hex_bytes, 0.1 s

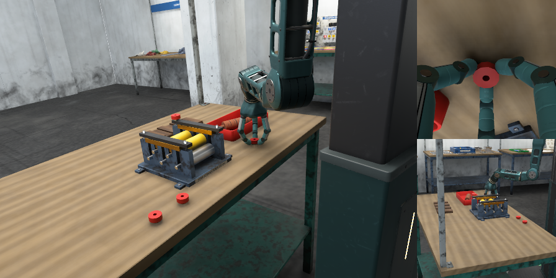R 130 393 977, 0 100 0, -20 0 -98, 27, tips 0 -22 152, 18 11 152, -19 11 152. Base. Camera 411, -3 36 93, 100 9 0

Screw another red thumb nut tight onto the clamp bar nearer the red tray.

7FB80B7E9800800800EBD8008008007F08037FB800800800800800800
